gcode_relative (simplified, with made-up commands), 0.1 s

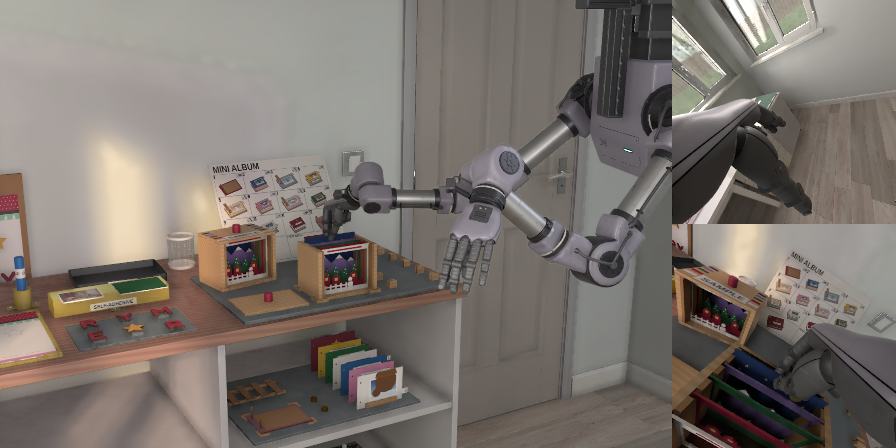R 692 -401 154, 18 -6 -98, 38 -92 13, 0, tips 15 40 124, 21 53 125, 5 53 125, -12 42 56, -28 40 51. L 574 421 291, 15 3 -99, -52 -85 -10, 96, tips 15 12 123, 26 -105 124, 5 -106 125, -16 -106 122, -40 -102 103. Base. Camera 983 1776 747, -14 -96 -25, -99 14 0

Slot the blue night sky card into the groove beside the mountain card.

T1 M100 (thumb) -0.1 -2.1 1.2
